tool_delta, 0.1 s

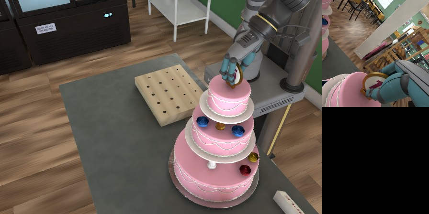R 165 421 518, -8 100 -1, -90 -8 -44, 0, tips 12 33 104, 20 45 105, 6 45 105. Base. Camera 1571, -1 70 71, 100 2 0

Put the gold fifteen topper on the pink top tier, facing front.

R501500501500500500504t500497500i500503500m500503500
